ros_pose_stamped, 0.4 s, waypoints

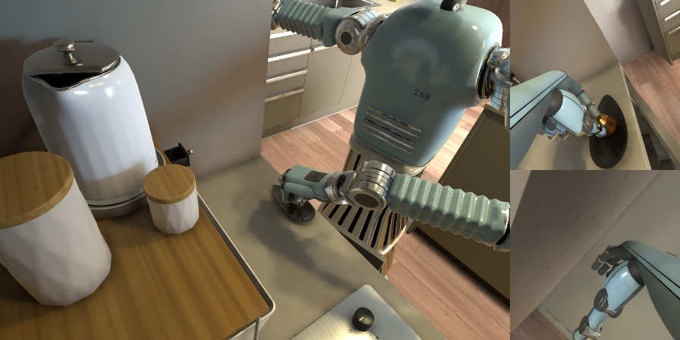R 372 -392 356, 0 0 -100, 100 0 0, 108, tips 16 23 126, 25 155 127, 7 155 127, -11 156 122, -28 156 103. L 383 -62 42, -8 -1 -100, -8 100 -1, 0, tips 16 -73 126, 17 -107 127, 7 -69 68, -10 -65 57, -22 -63 51. Camera 836 222 602, -54 -51 -67, -72 69 5
right_pose: {position: {x: 0.3723, y: -0.3924, z: 0.3562}, orientation: {x: -0.707, y: -0.707, z: 0.000, w: 0.000}}
right_gripper: {position: 0.1080}
right_thumb: {thumb_x: 0.0161, thumb_y: 0.0228, thumb_z: 0.1263}
right_index: {index_x: 0.0249, index_y: 0.1553, index_z: 0.1273}
right_middle: {middle_x: 0.0065, middle_y: 0.1551, middle_z: 0.1273}
right_ring: {ring_x: -0.0114, ring_y: 0.1558, ring_z: 0.1225}
right_little: {little_x: -0.0280, little_y: 0.1559, little_z: 0.1030}
left_pose: {position: {x: 0.3830, y: -0.0620, z: 0.0421}, orientation: {x: 0.041, y: -0.998, z: 0.005, w: 0.039}}
left_gripper: {position: 0.0000}
left_thumb: {thumb_x: 0.0161, thumb_y: -0.0733, thumb_z: 0.1264}
left_index: {index_x: 0.0166, index_y: -0.1070, index_z: 0.1273}
left_middle: {middle_x: 0.0074, middle_y: -0.0689, middle_z: 0.0675}
left_ring: {ring_x: -0.0097, ring_y: -0.0650, ring_z: 0.0574}
left_little: {little_x: -0.0220, little_y: -0.0625, little_z: 0.0510}

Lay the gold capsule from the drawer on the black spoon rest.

right_pose: {position: {x: 0.3723, y: -0.3925, z: 0.3563}, orientation: {x: -0.707, y: -0.707, z: 0.000, w: 0.001}}
left_pose: {position: {x: 0.3833, y: -0.0612, z: 0.0312}, orientation: {x: 0.041, y: -0.998, z: 0.006, w: 0.039}}
left_thumb: {thumb_x: 0.0161, thumb_y: -0.0793, thumb_z: 0.1244}
left_index: {index_x: 0.0176, index_y: -0.1007, index_z: 0.1262}
left_middle: {middle_x: 0.0078, middle_y: -0.0685, middle_z: 0.0670}
left_ring: {ring_x: -0.0099, ring_y: -0.0653, ring_z: 0.0571}
left_little: {little_x: -0.0214, little_y: -0.0625, little_z: 0.0508}
